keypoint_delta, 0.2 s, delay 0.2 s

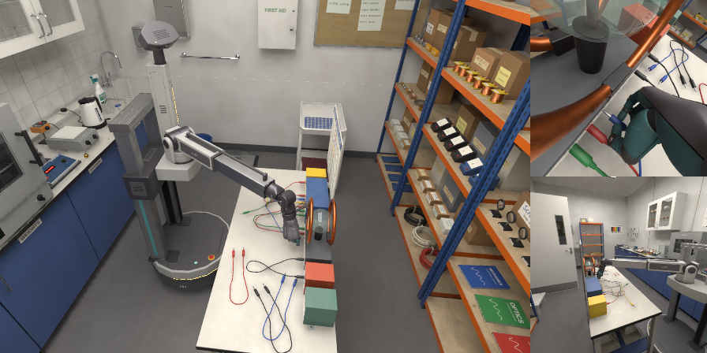R 159 1120 1026, 19 93 33, 4 33 -94, 0, tips 19 37 104, 20 58 103, 7 32 70, -8 29 64, -17 31 57. Base. Camera 1152, 0 59 81, 100 -1 0

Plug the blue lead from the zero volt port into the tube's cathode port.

R491500502497500500497500500t501507496i501494496m500500500r500500499l501500500 B500500500
